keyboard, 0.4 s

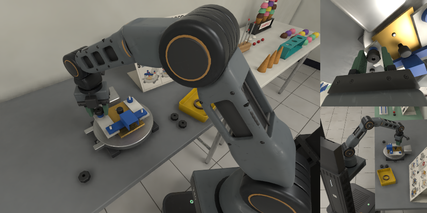R -209 431 403, -1 100 0, 99 1 16, 39. Base. Camera 529, 1 71 70, 100 -2 0

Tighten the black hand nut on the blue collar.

> q8 x39
